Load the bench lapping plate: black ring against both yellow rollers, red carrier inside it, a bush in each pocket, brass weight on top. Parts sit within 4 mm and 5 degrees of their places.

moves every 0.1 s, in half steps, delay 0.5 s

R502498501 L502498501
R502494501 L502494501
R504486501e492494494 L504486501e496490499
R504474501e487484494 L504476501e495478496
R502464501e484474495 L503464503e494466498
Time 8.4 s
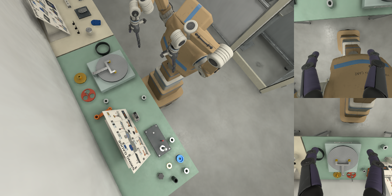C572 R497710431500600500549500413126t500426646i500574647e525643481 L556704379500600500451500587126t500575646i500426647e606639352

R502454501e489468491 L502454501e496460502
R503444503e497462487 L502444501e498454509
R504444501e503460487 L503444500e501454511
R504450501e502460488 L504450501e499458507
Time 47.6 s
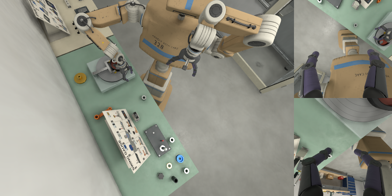C572 R489751373532594488536499593060t500461646i500538646e428663406 L560655340500600500409500540126t500575646i500426647e615592346

R552578445
R529576470e556548478
R509558489
R498532499
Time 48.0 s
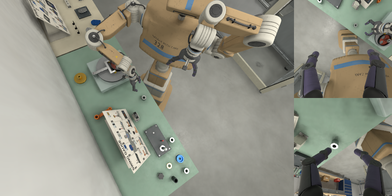C572 R509752351528596493528499596060t500461646i500538646e446663381 L560655340500600500409500540126t500575646i500426647e615592347

R497510503497500500500
hold
R500498503
R500500503t500505500i500495500
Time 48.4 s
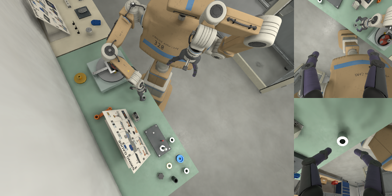C572 R520765338527596495524498597060t500461646i500538646e464672370 L561655340500600500408500540126t500575646i500426647e615592347

R500512503
R499526502t500505500i500495500
R499534504t500505500i500495500
R499532504t500506500i500495500
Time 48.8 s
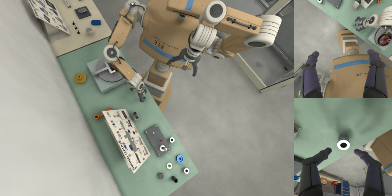C572 R521770337527596493524500597060t500461646i500538646e465675371 L560655340500600500409500540126t500575646i500426647e615592346

R500518503t500506500i500495500
Rt500506500i500495500
Rt500506500i500495500
Rt500506500i500495500
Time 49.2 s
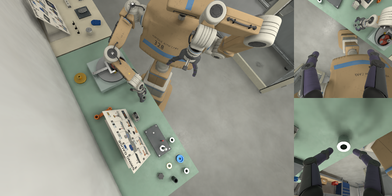C572 R521773337527596493524500597051t500466646i500534646e466677371 L561655340500600500408500540126t500575646i500426647e615592346

Rt500506498i500491498
Rt500517493i500475491
Rt500527488i500461482
Rt500528487i500459480
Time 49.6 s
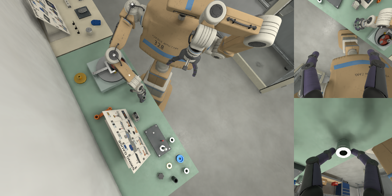C572 R520778338527596493524500597039t500473646i500528646e467680371 L560655340500600500408500540126t500575646i500426647e615592346

Rt500529487i500458479
hold
hold
hold
R500496503
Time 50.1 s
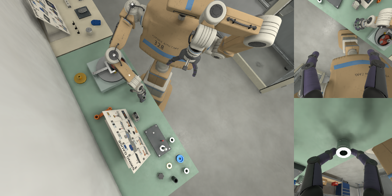C572 R520778338527596493524500597034t500476646i500526646e467680371 L560655340500600500408500540126t500575646i500426647e615592346

R499496504
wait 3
R499476504
R495454506500498500500
R483428517500490500500
R470412535500480500500
R456416549500464500500
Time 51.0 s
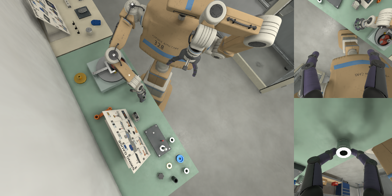C572 R520778338527596493524500597033t500477646i500526646e466680371 L560655340500600500408500540126t500575646i500426647e615592346

R448434558500452500500
R441452563503446500500
R440464565503446500500e457452527
R439472566503446500500
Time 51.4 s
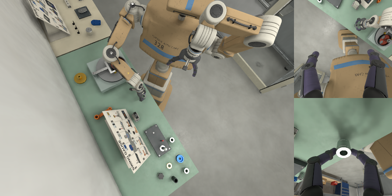C572 R519771339527596494522500598033t500477646i500526646e462675372 L561655340500600500408500540126t500575646i500426647e615592346

R439478569502446501500
R438482571502444501500
R439484569502444501500
R438484568502446501500
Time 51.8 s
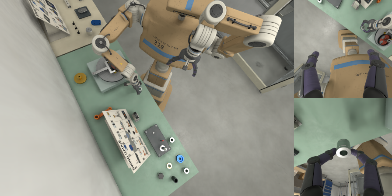C572 R510758349528596500497501600033t500477646i500526646e451663377 L560655340500600500408500540126t500575646i500426647e615592346

R439482569502446501500
R439482569500446500500
R438482571500446500500
R439484569502446501500e471494546
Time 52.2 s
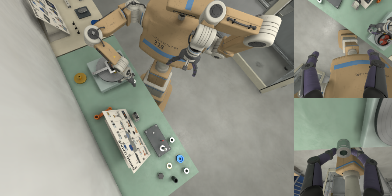C572 R497753363525596511459500591033t500477646i500526646e442655384 L560655340500600500408500540126t500575646i500426647e615592346

R441484570502446501500e471494549
R440486572502452501500e472490554
R442492566502464501500
R457510550502480501500e482518545
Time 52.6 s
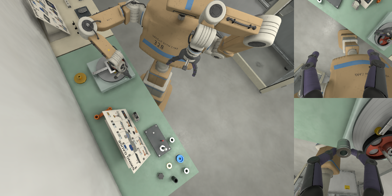C572 R482750379518596520424501566033t500477646i500526646e436651393 L560655340500600500408500540126t500575646i500426647e615592346

R476528530502492501500e487534526
R490536515e495536506
R499532504
R502520501
